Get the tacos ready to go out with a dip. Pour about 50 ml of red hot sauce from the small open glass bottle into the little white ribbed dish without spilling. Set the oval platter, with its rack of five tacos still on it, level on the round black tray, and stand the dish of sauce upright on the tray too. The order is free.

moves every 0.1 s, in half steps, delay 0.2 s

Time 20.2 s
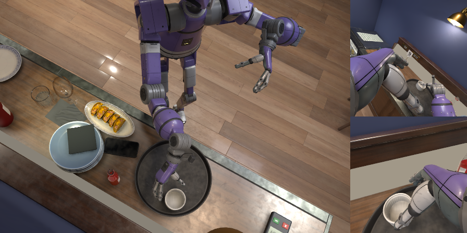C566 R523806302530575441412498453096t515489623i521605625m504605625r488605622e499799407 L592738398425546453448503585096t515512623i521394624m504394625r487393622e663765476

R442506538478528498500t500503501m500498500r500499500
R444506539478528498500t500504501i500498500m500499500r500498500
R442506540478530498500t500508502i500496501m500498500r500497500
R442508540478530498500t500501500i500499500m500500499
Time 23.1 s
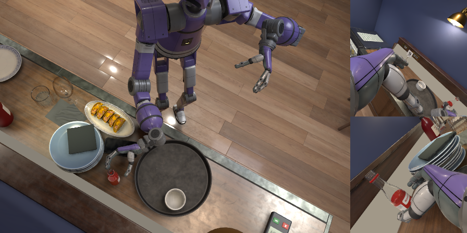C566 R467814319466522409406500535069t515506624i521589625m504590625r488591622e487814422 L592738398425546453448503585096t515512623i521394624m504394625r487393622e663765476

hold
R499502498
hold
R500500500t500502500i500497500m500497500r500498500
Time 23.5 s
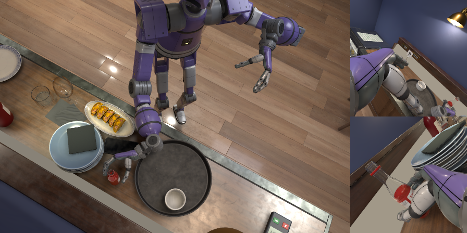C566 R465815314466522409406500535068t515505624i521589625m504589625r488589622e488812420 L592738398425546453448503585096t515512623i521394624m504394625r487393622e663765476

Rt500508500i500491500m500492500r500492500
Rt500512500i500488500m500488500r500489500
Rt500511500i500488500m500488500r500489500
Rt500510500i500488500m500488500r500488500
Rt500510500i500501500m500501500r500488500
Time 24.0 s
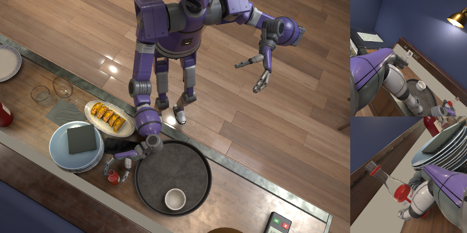C566 R465815314466522409406500535050t515514624i521579625m504579625r488580622e488812420 L592738398425546453448503585096t515512623i521394624m504394625r487393622e663765476

Rt500503499i500498499m500499499r500495500
Rt501515496i500492498m500496498r500497499
Rt501525493i500484497m500491498r500493498
Rt502530492i500483497m500491498
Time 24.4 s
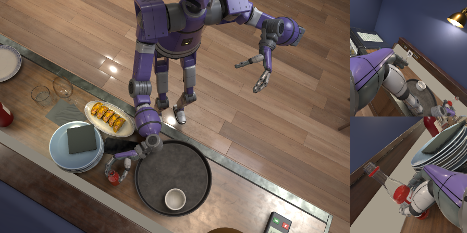C566 R465815314466522409406500535042t516518625i521575625m504575625r488573623e487812420 L592738398425546453448503585096t515512623i521394624m504394625r487393622e663765476

Rt502530491i500482496m500490498
Rt502531491
hold
hold
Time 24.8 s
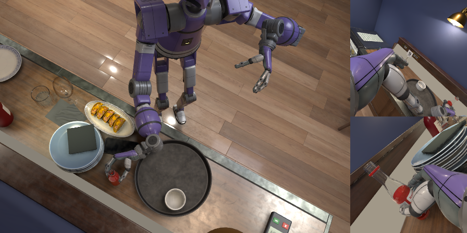C566 R465815314466522409406500535039t516519624i521573625m504573625r487573622e488812420 L592738398425546453448503585096t515512623i521394624m504394625r487393622e663765476

hold
R504488507
R510476515
R516462525e491508512
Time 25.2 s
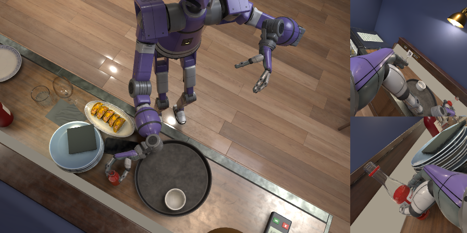C566 R466815315466522409406500535039t516519624i521573625m504573625r487572622e487813421 L592738398425546453448503585096t515512623i521394624m504394625r487393622e663765476

R520452532500498500500
R534450530503490503500
R546456521507480504500
R554468508509472506500
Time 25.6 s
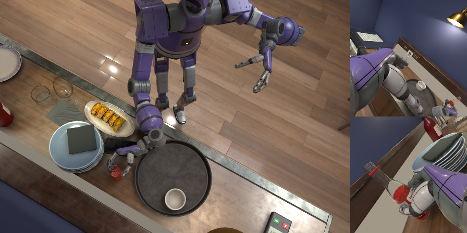C566 R470807320468523408406500533039t516519624i521573625m504573625r487572622e486815424 L592738398425546453448503585096t515512623i521394624m504394625r487393622e663765476

R556478498510466509500
R553486494512466509500e480500507
R553486494513466507500
R553486494513466507500
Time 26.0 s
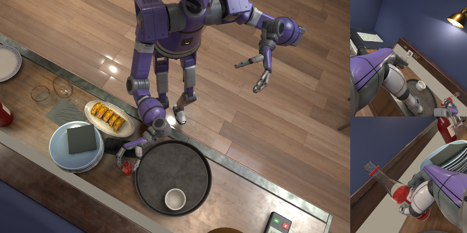C566 R482801322486529405401493512039t516519624i521573625m504573625r487572622e483816427 L592738398425546453448503585096t515512623i521394624m504394625r487393622e663765476

R553488494513468507500
R552492491515468512500
R549496488519472515500
R540502488522480518500
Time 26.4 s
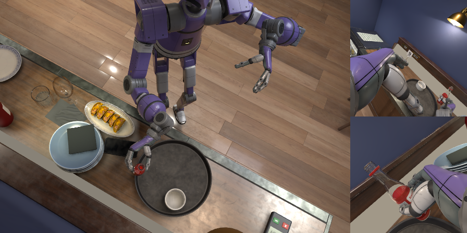C566 R495799320507538408402487487039t516519624i521573625m504573625r487572622e481815426 L592738398425546453448503585096t515512623i521394624m504394625r487393622e663765476

R530508487523488523500e503480474
R524514488524494527500t500531491e508478471
R518518486524498527500
R516518486524500527500
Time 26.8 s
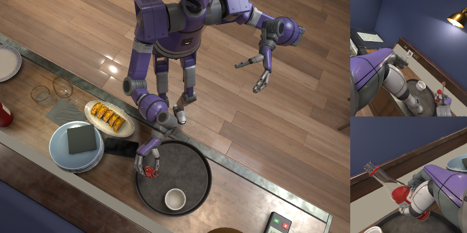C566 R503801318511555417407475472039t516519624i521573625m504573625r487572622e482811421 L592738398425546453448503585096t515512623i521394624m504394625r487393622e663765476

R516516488524500527500
R515516490524500527500
R512516493524498527500
R510514494523498529500
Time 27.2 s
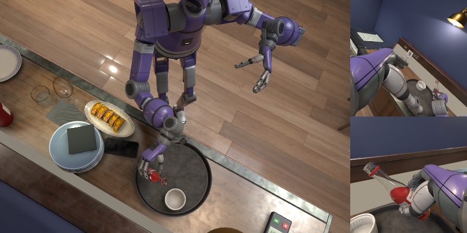C566 R506806315498570428414462466039t516519624i521573625m504573625r487572622e487807415 L592738398425546453448503585096t515512623i521394624m504394625r487393622e663765476

R508514494524500527500
R507512496522500525500
R507510496521500524500
R505510497517500521500
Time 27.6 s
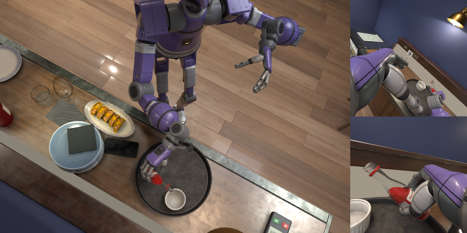C566 R507810314482579442423452458039t516519624i521573625m504573625r487572622e492803411 L592738398425546453448503585096t515512623i521394624m504394625r487393622e663765476

R502506499514500516500
R502504499510498511500
R502502499506498508500
hold
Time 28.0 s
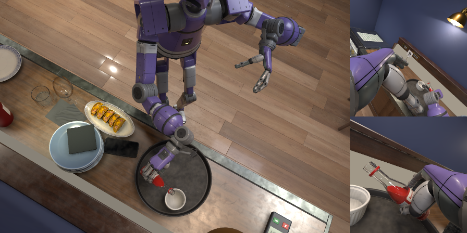C566 R507812314471582451430447452039t516519624i521573625m504573625r487572622e495801409 L592738398425546453448503585096t515512623i521394624m504394625r487393622e663765476

hold
hold
R500504500505500505500
R502508499511500513500
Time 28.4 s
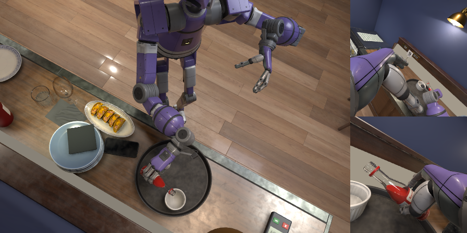C566 R508812314469582453432446450039t516519624i521573625m504573625r487572622e495801409 L592738398425546453448503585096t515512623i521394624m504394625r487393622e663765476

R505510497514500516500
R507510498516500517500
R507510498514500516500
R505506497512500516500
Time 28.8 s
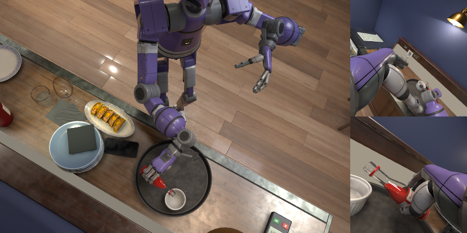C566 R508814313461583460437444446039t516519624i521573625m504573625r487572622e498798407 L592738398425546453448503585096t515512623i521394624m504394625r487393622e663765476

R503498497511500513500
R503490497508500510500
R502488499506500508500
R502490501507500506500i499482496m501490497r502494499
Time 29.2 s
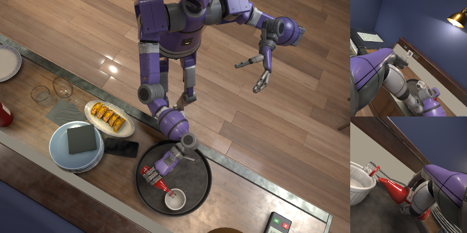C566 R508815313452581467443443441039t516519624i521573625m504573625r487572622e502795405 L592738398425546453448503585096t515512623i521394624m504394625r487393622e663765476

R502494501505500505500
R502496501
hold
hold
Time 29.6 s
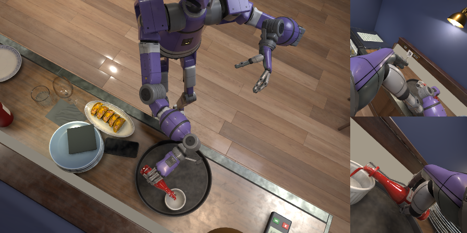C566 R508814313448580470446442439038t516519624i521572626m505572625r488572622e503794404 L592738398425546453448503585096t515512623i521394624m504394625r487393622e663765476

hold
hold
hold
hold
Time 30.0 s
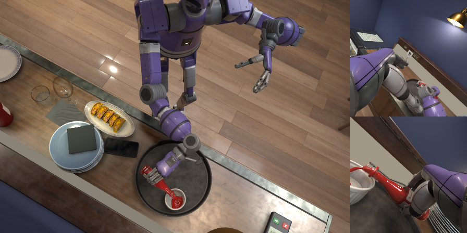C566 R508813313448580470446442439038t516519624i521572626m505572625r488572622e503794404 L592738398425546453448503585096t515512623i521394624m504394625r487393622e663765476

hold
hold
hold
hold
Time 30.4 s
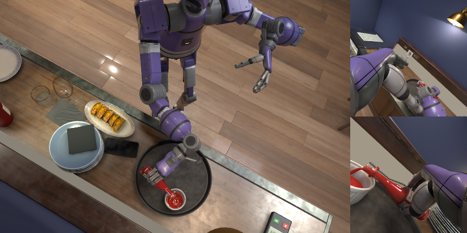C566 R508813313448580470446442439038t516519624i521572626m505572625r488572622e503794404 L592738398425546453448503585096t515512623i521394624m504394625r487393622e663765476

R500498500502500501500
hold
hold
R500498500499500502500
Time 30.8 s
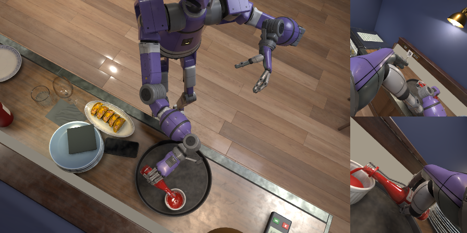C566 R508813313448580471446443438038t516519624i521572626m505572625r488572622e503794404 L592738398425546453448503585096t515512623i521394624m504394625r487393622e663765476

hold
hold
hold
hold
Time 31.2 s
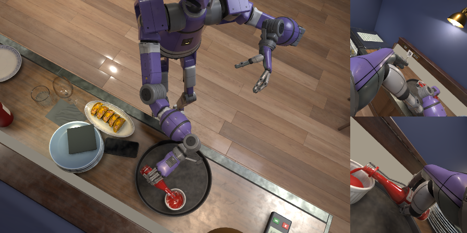C566 R508813313447580471446442439038t516519624i521572626m505572625r488572622e503794404 L592738398425546453448503585096t515512623i521394624m504394625r487393622e663765476

hold
hold
hold
hold
